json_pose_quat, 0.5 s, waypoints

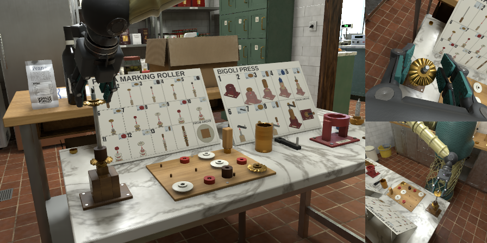R 653 455 260, 64 30 -71, 43 -90 1, 52. Camera -57 331 373, 96 -11 -27, -13 -99 -4
{"arm": {"position": [0.653, 0.455, 0.260], "rotation": [0.080, -0.900, -0.206, -0.375], "gripper": 0.052}}

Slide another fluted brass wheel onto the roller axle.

{"arm": {"position": [0.653, 0.455, 0.164], "rotation": [0.081, -0.900, -0.206, -0.375], "gripper": 0.045}}
